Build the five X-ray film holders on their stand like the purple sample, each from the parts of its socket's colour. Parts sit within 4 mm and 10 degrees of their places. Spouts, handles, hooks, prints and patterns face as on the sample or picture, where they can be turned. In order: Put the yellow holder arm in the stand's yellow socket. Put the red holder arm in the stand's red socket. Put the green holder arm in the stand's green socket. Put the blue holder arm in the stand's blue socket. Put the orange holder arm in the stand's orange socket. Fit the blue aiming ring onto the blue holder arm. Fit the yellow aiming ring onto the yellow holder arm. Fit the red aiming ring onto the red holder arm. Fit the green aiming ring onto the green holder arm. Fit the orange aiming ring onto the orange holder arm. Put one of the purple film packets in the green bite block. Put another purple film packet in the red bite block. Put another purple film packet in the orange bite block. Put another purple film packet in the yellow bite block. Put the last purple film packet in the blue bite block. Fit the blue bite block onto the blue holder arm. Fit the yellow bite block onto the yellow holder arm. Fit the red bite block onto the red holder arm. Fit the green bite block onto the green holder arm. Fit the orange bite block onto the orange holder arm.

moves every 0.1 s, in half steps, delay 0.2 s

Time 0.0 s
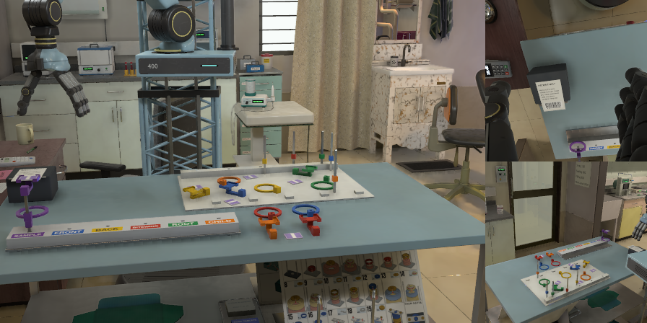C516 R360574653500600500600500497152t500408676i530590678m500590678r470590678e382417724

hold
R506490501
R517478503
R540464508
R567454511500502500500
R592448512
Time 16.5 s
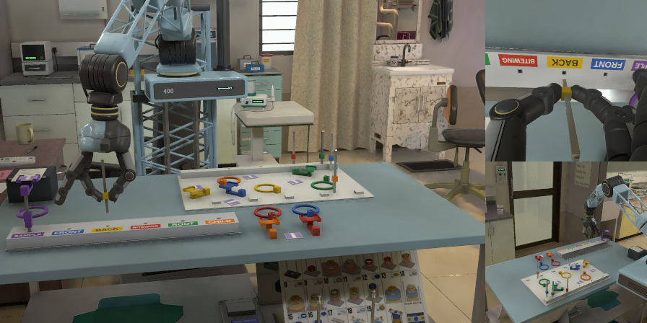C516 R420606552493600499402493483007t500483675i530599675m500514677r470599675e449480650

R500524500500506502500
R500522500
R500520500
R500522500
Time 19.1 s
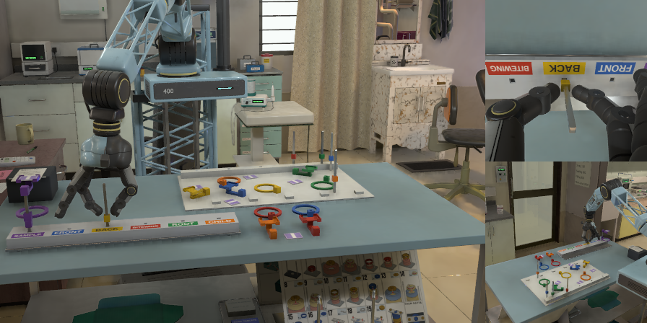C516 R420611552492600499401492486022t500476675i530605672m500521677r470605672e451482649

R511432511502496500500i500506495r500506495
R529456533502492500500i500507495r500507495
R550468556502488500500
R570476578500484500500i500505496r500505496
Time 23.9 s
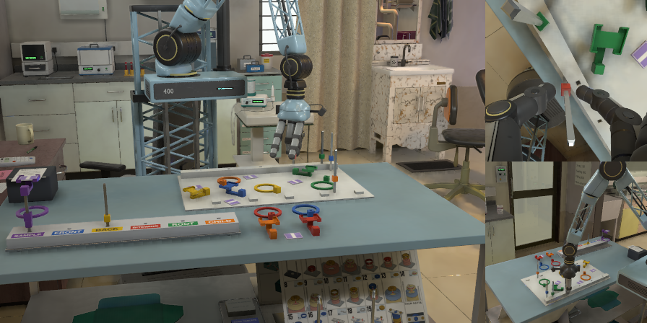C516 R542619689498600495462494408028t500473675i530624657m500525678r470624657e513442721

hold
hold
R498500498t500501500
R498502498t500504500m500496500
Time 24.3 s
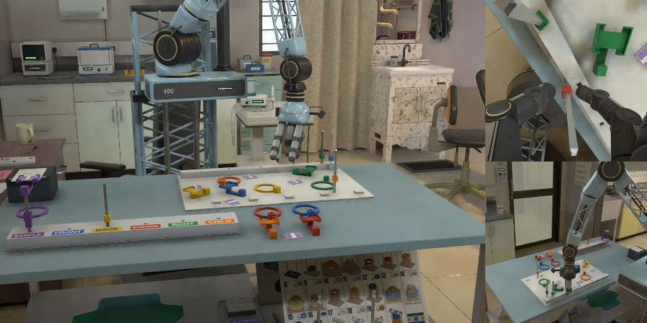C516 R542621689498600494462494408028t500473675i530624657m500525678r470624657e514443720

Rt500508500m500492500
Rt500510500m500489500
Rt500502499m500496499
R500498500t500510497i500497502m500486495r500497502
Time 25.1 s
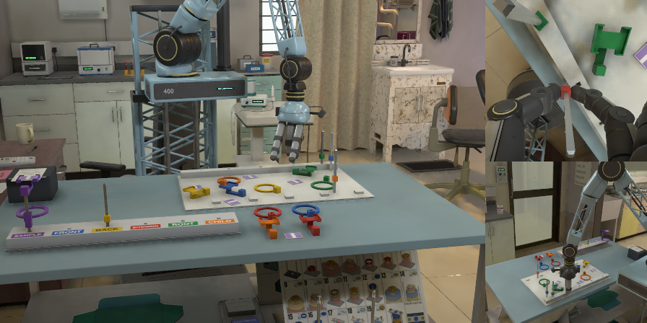C516 R542620689498600494462494408010t500481675i530620661m500515677r470620661e514443720

R475456467500506500500i500492506m500469484r500492506
R458460443500512500500i500492506r500492506
R441466417502518500500i500493505r500493505
R428468406502520502500i500494504r500494504e441486453
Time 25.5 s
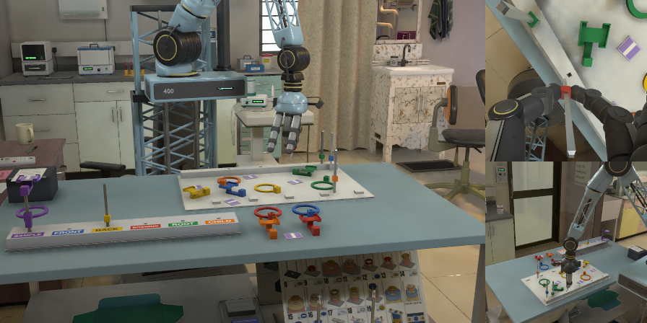C516 R539611685498600494460494409007t500483675i530614666m500513676r470614666e507438722

R425472397500522502500
R423474397498522500500
R422478399500522500500i500496502r500496502
R423480397500522500500
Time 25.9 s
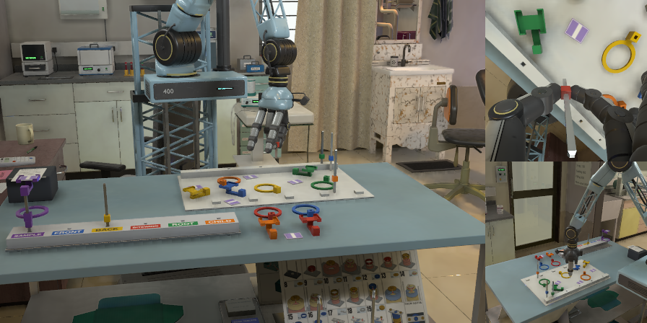C516 R524605665497600495446494416007t500483675i530607670m500513676r470607670e495434714

R423482395500524502500i500496502r500496502
R425482397500524502500i500496502r500496502
R423484397498522500500i500495502r500495502
R423484397498522500500
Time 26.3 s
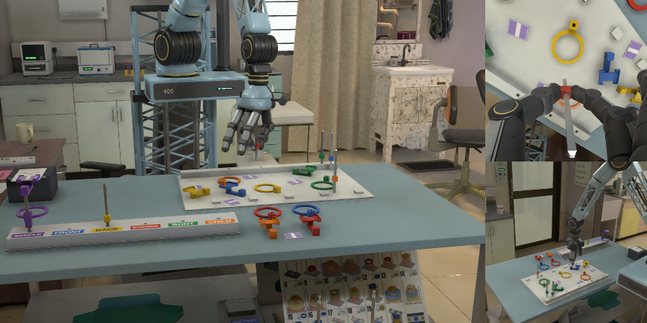C516 R508601644496600496433495426007t500483675i530603673m500513676r470603673e486434705

R421486397500522500500i500496502r500496502
R423488397500522502500i500495502r500495502
R423490397498522502500
R425488397498524500500
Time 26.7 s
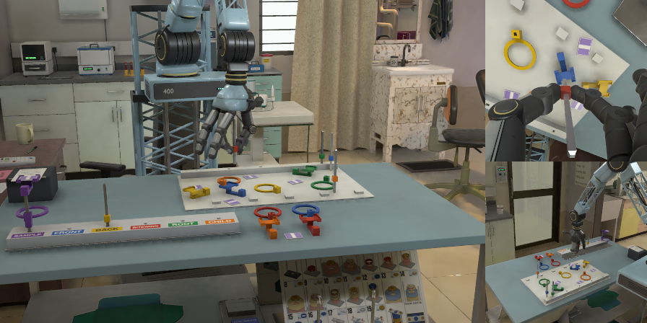C516 R490597620495600497421495439007t500483675i530597675m500513676r470597675e477439693

R423490397498524500500
R421492395500522500500
R423494397500522502500
R423494397498522502500
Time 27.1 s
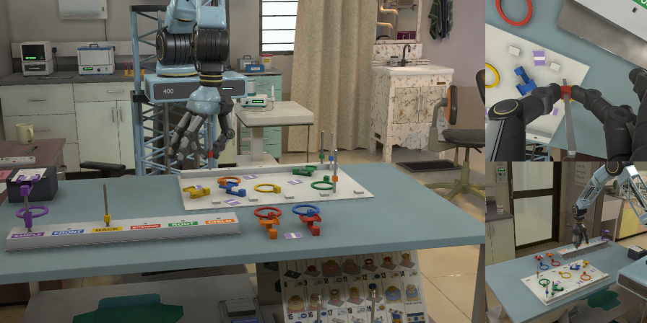C516 R474595598495600498412495453007t500483675i530594676m500513676r470594676e472445682

R423498397498522500500
R421500397498522500500e462552440
R421504397498522500500
R424508399498522500500
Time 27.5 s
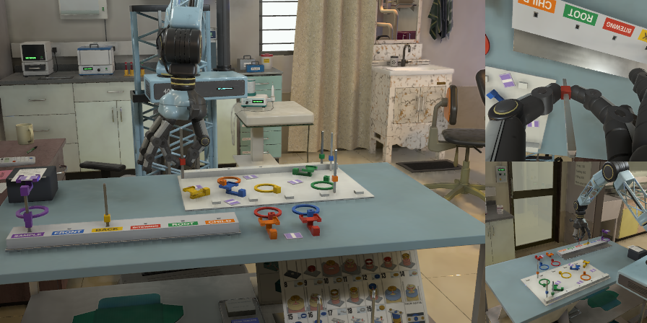C516 R457595576494600499405494468007t500483675i530594676m500513676r470594676e466456669

R433516412498520500500
R447528430498516500500
R468546458498510502500
R488562483
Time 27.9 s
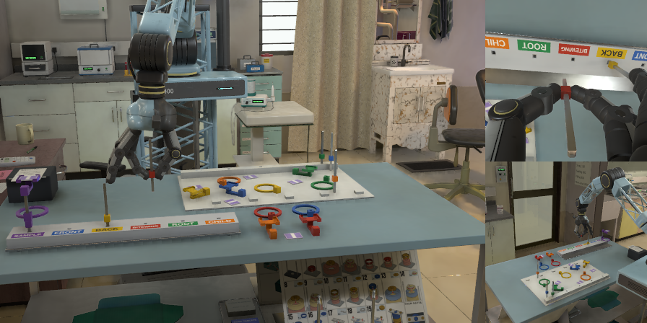C516 R444597559494600500402494481007t500483675i530594676m500513676r470594676e460467659

R500564498
R502552500
R500528502
hold
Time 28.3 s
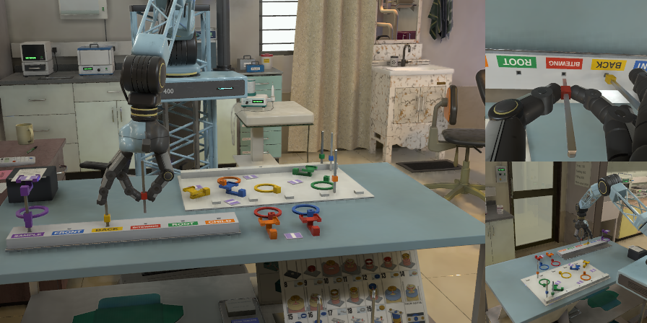C516 R442609555494600500402494484007t500483675i530594676m500513677r470594676e459477653

hold
hold
hold
hold
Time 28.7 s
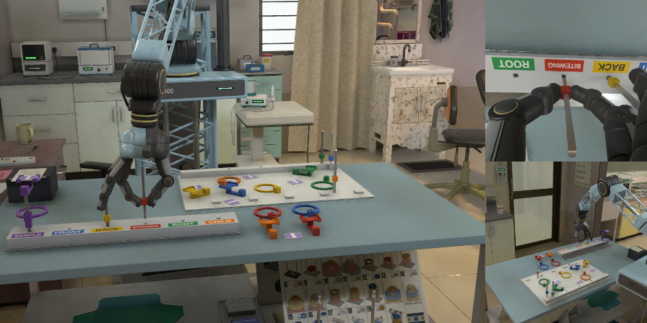C516 R441611556494600499402493484007t500483675i530594676m500513677r470594676e459479652

R502500500
R502500500
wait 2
R498506502500502498500
R498514502500504498500
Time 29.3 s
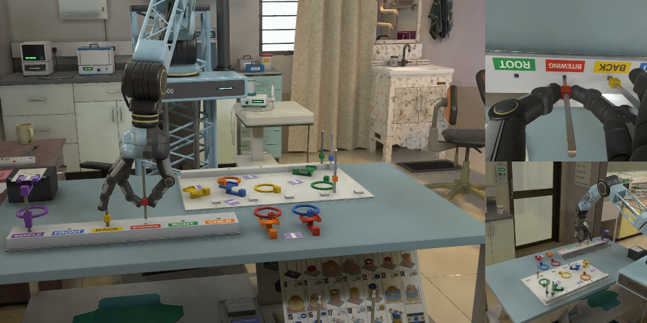C516 R442611556494600499402493484007t500483675i530594676m500513677r470594676e459479652

R498518502
R500518500
R500518500
R500522500
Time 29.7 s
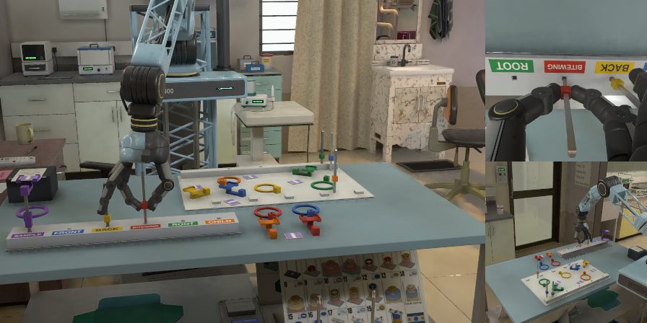C516 R442614556494600499401494485007t500483675i530594676m500513677r470594676e459480651

R500522500
R500520500
R500516500
R500512500
